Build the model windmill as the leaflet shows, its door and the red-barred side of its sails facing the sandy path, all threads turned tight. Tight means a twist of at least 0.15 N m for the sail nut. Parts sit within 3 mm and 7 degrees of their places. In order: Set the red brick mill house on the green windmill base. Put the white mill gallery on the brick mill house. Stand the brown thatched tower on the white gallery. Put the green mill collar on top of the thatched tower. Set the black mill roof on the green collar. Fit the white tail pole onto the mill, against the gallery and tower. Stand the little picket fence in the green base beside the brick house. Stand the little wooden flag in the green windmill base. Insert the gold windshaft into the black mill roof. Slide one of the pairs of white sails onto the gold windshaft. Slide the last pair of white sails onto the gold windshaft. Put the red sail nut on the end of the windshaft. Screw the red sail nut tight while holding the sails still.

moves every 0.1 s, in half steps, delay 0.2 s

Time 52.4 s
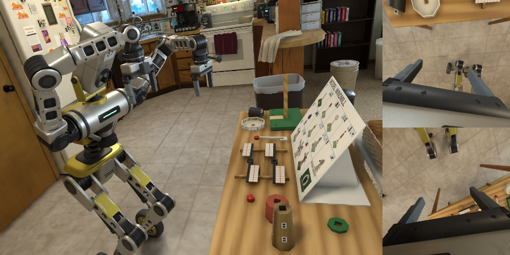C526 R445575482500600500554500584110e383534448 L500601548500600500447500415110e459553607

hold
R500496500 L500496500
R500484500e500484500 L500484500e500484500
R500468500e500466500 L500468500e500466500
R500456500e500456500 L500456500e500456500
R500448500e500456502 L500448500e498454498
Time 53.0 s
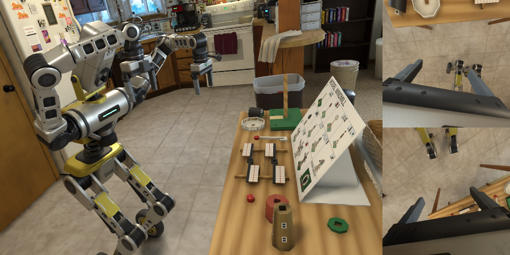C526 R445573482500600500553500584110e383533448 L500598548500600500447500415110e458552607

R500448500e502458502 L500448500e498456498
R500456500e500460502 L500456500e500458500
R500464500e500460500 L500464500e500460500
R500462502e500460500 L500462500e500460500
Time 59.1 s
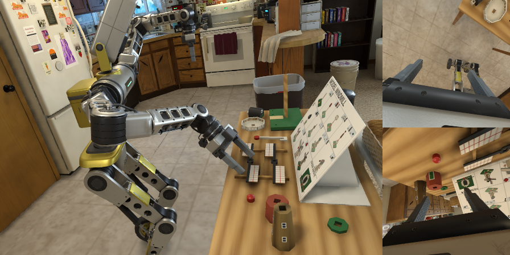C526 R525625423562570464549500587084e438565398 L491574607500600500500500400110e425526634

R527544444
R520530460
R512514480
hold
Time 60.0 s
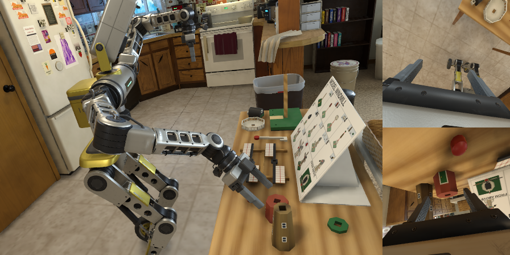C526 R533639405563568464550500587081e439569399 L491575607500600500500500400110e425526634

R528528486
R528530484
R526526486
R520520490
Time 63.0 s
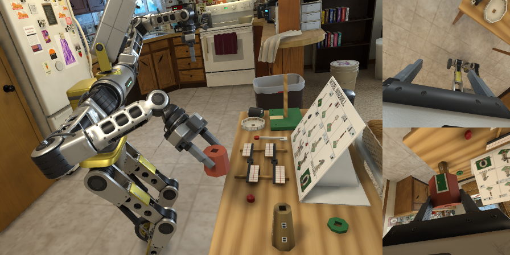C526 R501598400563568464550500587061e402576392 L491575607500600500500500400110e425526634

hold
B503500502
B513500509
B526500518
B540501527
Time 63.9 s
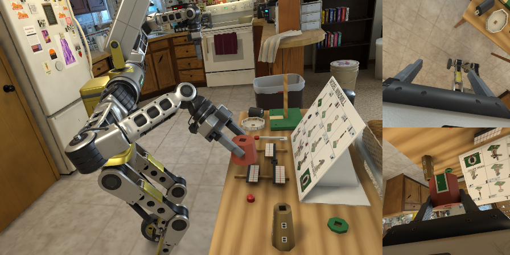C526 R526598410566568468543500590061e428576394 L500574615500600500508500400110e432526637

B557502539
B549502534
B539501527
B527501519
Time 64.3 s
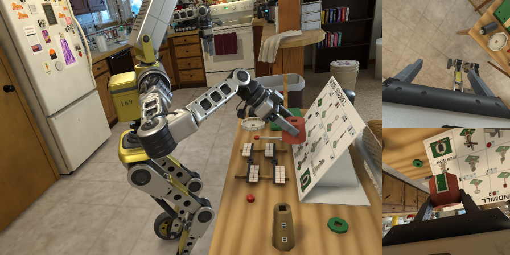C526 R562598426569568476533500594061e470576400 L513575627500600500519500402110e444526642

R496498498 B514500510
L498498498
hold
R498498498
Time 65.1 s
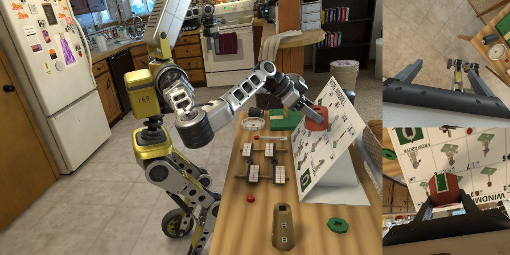C526 R583597439571568481525500597061e490577405 L520575636500600500526500403110e449526645

hold
R502496524
R505492552
R507488580
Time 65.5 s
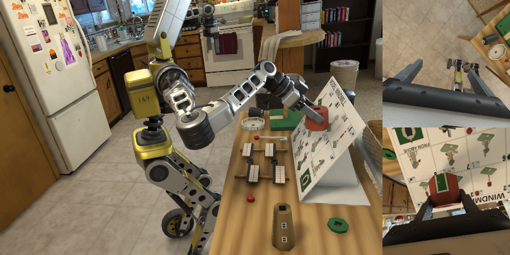C526 R583598439571568481525500597061e490577406 L520575636500600500526500403110e449526645

R509488596500498500500
R509486606
R509486610
R509486610e589438563
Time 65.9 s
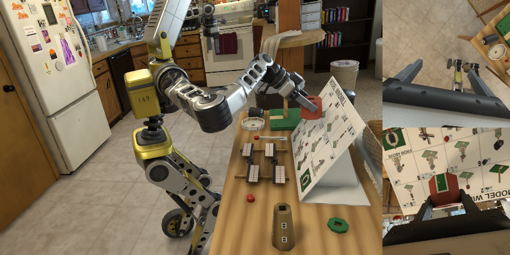C526 R585595455571568481525500597061e502569409 L520575636500600500526500403110e449526645

R509486610502498500500e581438571
R509484608
R509486608500498500500
R509486608
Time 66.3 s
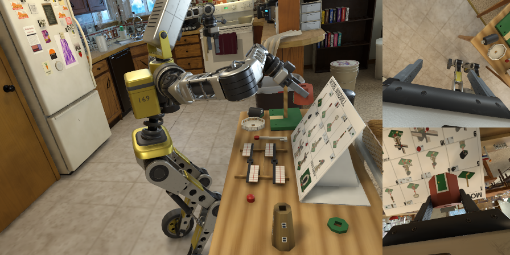C526 R588592482571568482525500597061e522556422 L520574636500600500526500403110e449526645

R509484610500498500500
R509484610
R509486608e535472602
R509486608
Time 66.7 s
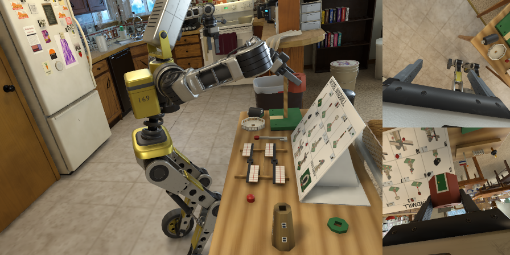C526 R591589505571568482524500597061e536547442 L520575636500600500526500403110e449526645

R509484608
R509486608502496500500
R509486608
R509486604
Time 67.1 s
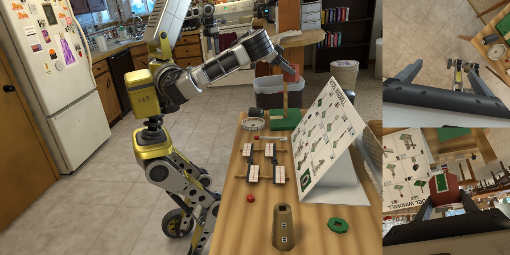C526 R593586529571568482524500597061e544543465 L520575636500600500526500403110e449526645

R507488594
R507500566
R504514538
R504514514
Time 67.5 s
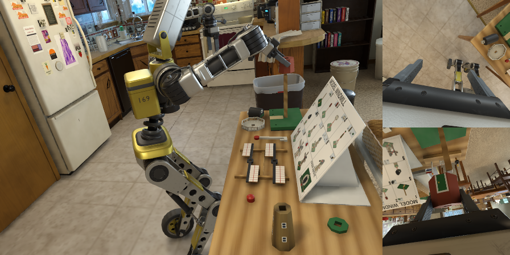C526 R595584551571569484523500597061e544543486 L520575636500600500526500403110e449526645

hold
hold
hold
R500498500
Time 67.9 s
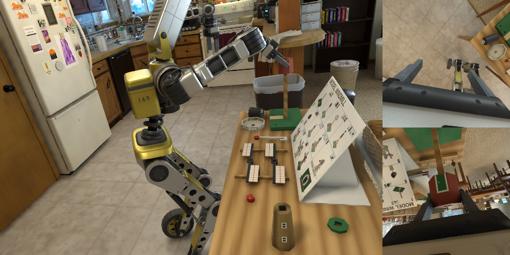C526 R596586554571568484522500598061e544544491 L520575636500600500526500403110e449526645

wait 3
R498508498
R498516498498500500500
R500520498
R500518500
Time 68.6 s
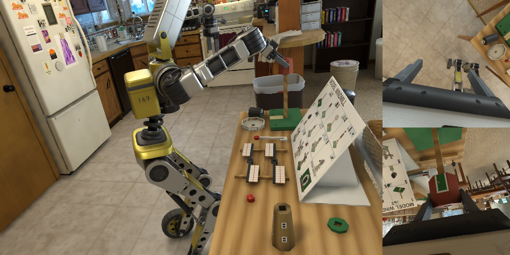C526 R596587554571568484522500598061e544544491 L520575636500600500526500403110e449526645

R500522500
R500530500
R500546500
R498560500
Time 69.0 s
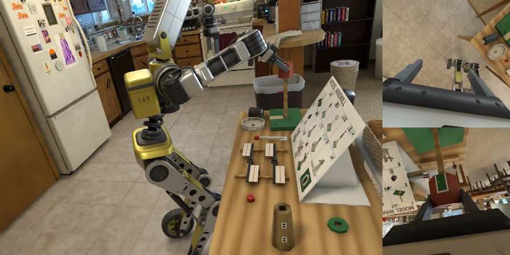C526 R596592553571568484522500598061e545546492 L520575636500600500526500403110e449526645

R500566500
R500568500
R498568500
R498568500
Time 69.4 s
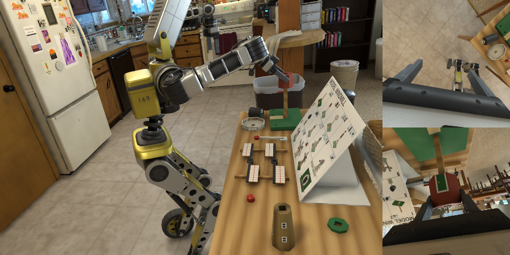C526 R596605553571568483522500597061e547552492 L520575636500600500526500403110e449526645

R500568500
R500566500
R500566500
R500566500
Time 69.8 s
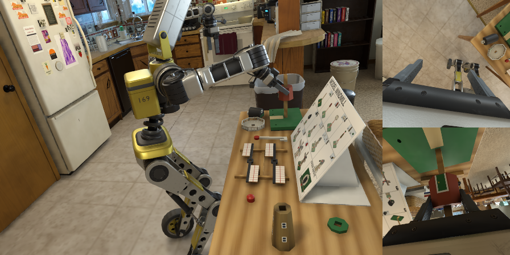C526 R596618553571568483522501598061e548559494 L520575636500600500526500403110e449526645

R500568500
R498564500
R500552500
R500538500
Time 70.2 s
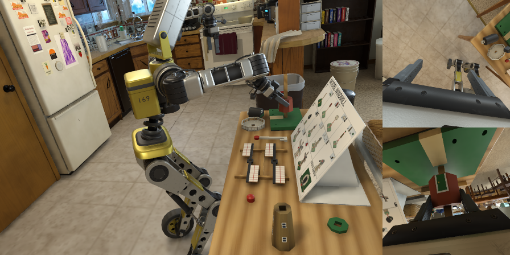C526 R596633553571568483522501597061e548568496 L520575636500600500526500403110e449526645

R500524500
R498516500
hold
R500502500
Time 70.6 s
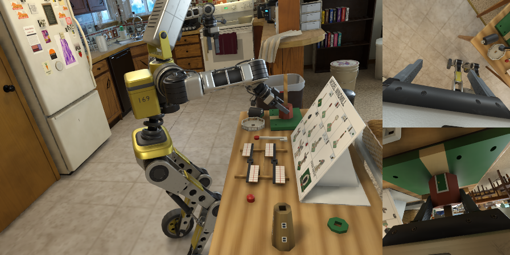C526 R596642553571568483522501597061e548573498 L520575636500600500526500403110e449526645

hold
hold
R500502500500500500521
hold
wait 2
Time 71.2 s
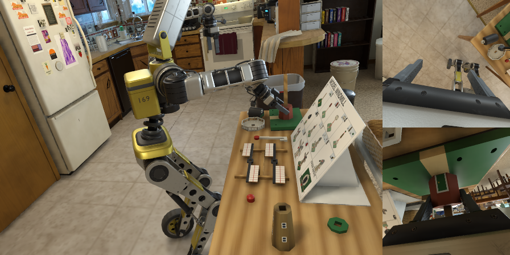C526 R595643554571568484522500598078e548573498 L520575636500600500526500403110e449526645

R492492502
R480480504
R466468506
R458460508
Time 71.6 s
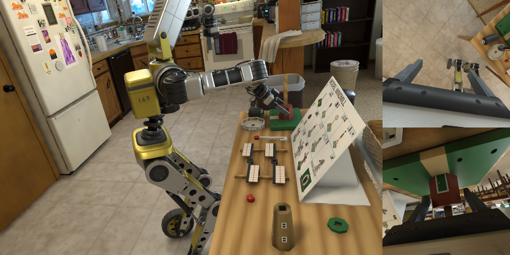C526 R595643553571568483522500597082e548573498 L520575636500600500526500403110e449526645

R446464513500500504480
R432478519502500508500
R420498523502500512471
R414516525502502516500
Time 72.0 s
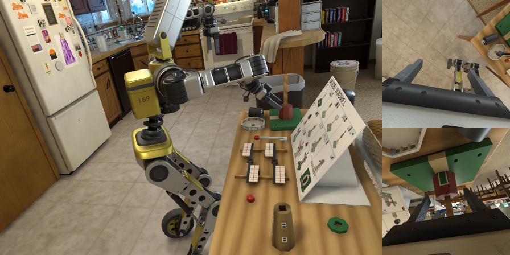C526 R586635556571569484522500598067e548568498 L520575636500600500526500403110e449526645

R416532525504502518486
R424542523504500518500
R438540519504500514494
R456532512502500510500
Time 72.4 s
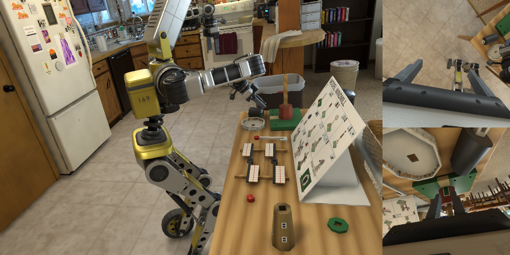C526 R568637561563577485523500597024e547570503 L520575636500600500526500403110e449526645

R472520506500500506500
R490510502500500504500
hold
hold
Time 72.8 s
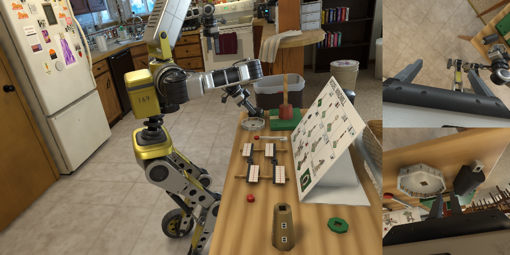C526 R558644564556581487523500597018e545574507 L520575636500600500526500403110e449526645

hold
hold
R502516500
R504534498
R504540498
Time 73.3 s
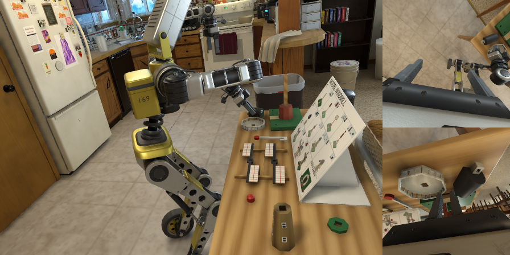C526 R557644565556582487523500597018e545574507 L520575636500600500526500403110e449526645

R506534500
R504520500
R500508500
hold
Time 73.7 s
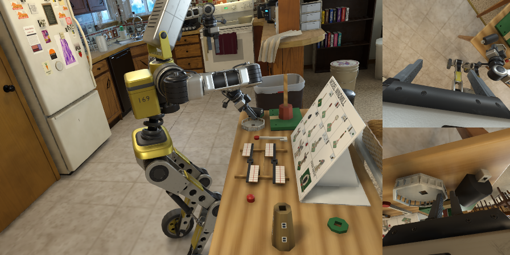C526 R559652564556582487523500597018e545579507 L520575636500600500526500403110e449526645

hold
R500500500502500500482
hold
hold
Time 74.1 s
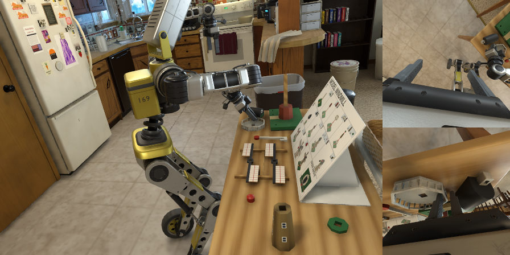C526 R559653564556582487523500597018e545579507 L520575636500600500526500403110e449526645

hold
hold
hold
R502480500
R502458500
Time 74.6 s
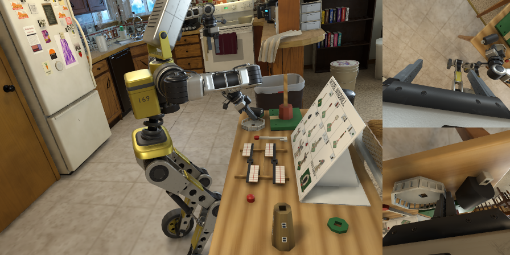C526 R559653564556582488523499597003e545579507 L520575636500600500526500403110e449526645

R506438500
R510426500498500500500
R514412500
R516404500
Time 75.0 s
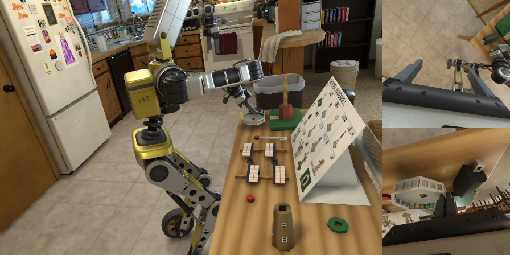C526 R559643564556582488522499597003e546574506 L520575636500600500526500403110e449526645

R518400502
R518400502
R518400502
R518402500
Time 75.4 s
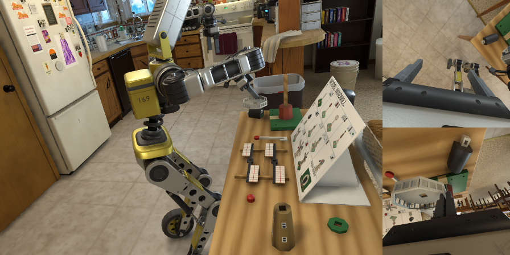C526 R563622564556582487522500597003e546563502 L520575636500600500526500403110e449526645

R522404500
R528406502
R548418505
R568434505
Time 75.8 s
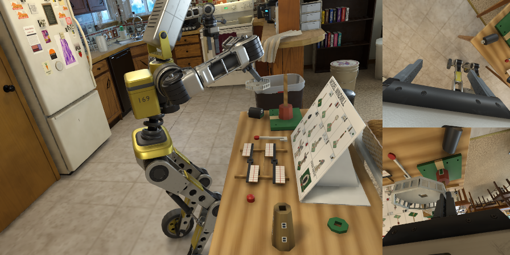C526 R567603564556582487522500597003e545552500 L520575636500600500526500403110e449526645

R586460507
R594482507
R592496507
R584502507
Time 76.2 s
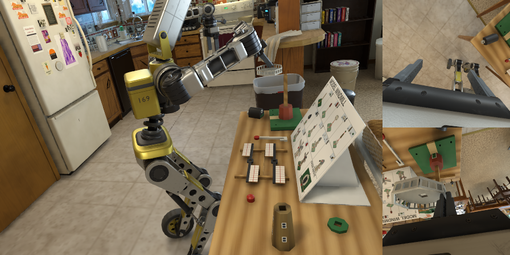C526 R581588565555582487523500597003e543547501 L520575636500600500526500403110e449526645

R558514505
R532522504
R514516502
hold
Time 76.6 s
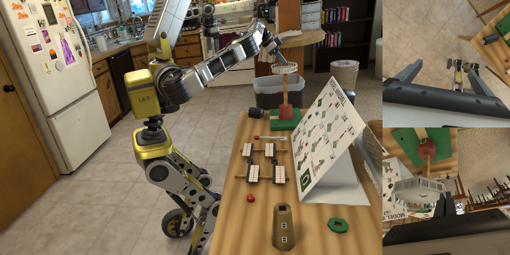C526 R598589566555582487523500597003e542550506 L520575636500600500526500403110e449526645

hold
hold
hold
R498510498
R496520498
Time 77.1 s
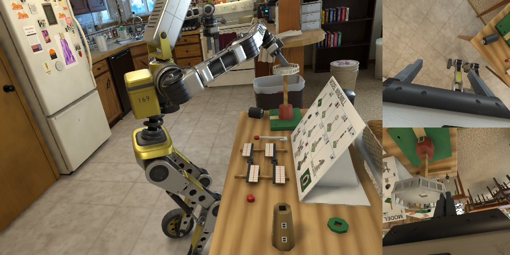C526 R600591566556582487522500597003e542551506 L520575636500600500526500403110e449526645

R498520498
R500516500
R500520500
R500526500
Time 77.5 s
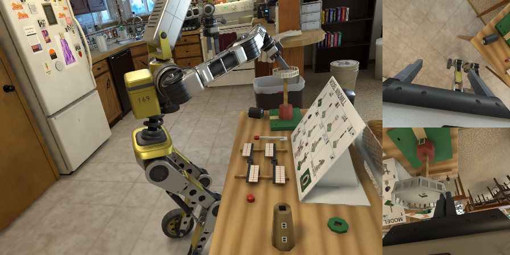C526 R599594566556582487522500597003e543552506 L520575636500600500526500403110e449526645

R500544500
R500558500
R500566500
R500568500
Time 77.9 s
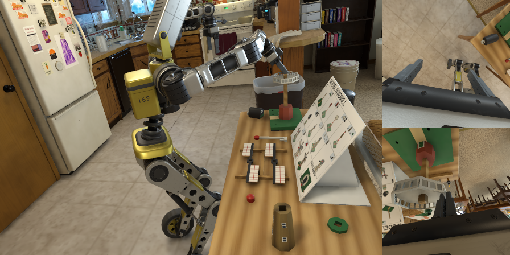C526 R599600566556582487522500597003e544555505 L520575636500600500526500403110e449526645

R500570500
R500570500
R498570500
R498566500
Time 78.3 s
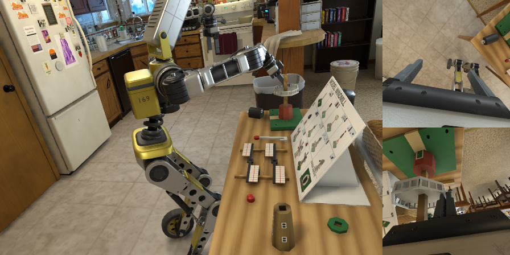C526 R599617566556582487522500597003e545563505 L520575636500600500526500403110e449526645

R500554500
R500540500
R500526500
R500516500
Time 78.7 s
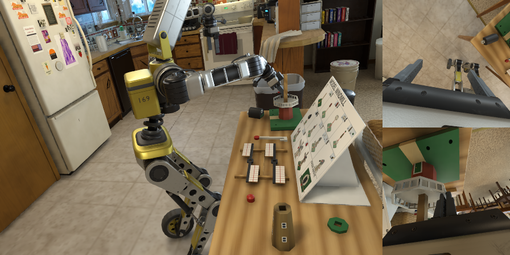C526 R599630566556582487522500597003e545570506 L520575636500600500526500403110e449526645

R500508500
hold
hold
R500504500500500500515
hold
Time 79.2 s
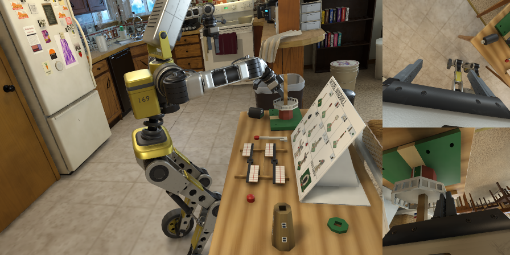C526 R599633566556582487522500597003e545572507 L520574636500600500526500403110e449526645

hold
hold
R498488500
R494464500e504488492
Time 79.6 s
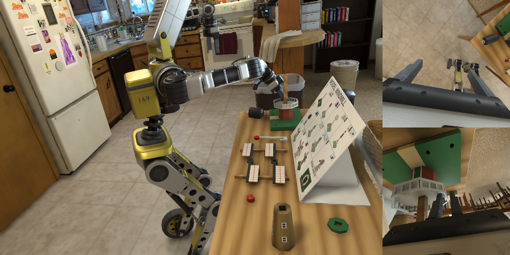C526 R599634566556582487522500597018e545572507 L520575636500600500526500403110e449526645

R482444498502502500500e506472484
R464438492508508500503e510464474
R446444479514516500506
R436454459520524500500
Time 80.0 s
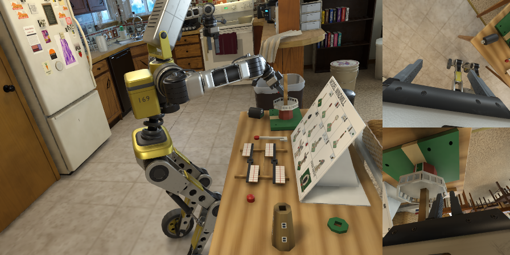C526 R598629566556582487522500597018e546569505 L520575636500600500526500403110e449526645

R439468435524528502504
R455486410524528504500
R467500394522528504504
R473504390522530504500
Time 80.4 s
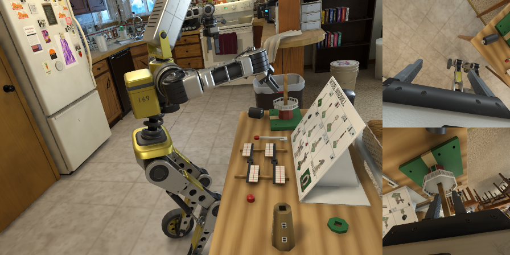C526 R584617558555583491537486592028e549562492 L520575636500600500526500403110e449526645

R473502392522530506504
R473502392522528506500
R473504392520528504504
R471504392520528504500
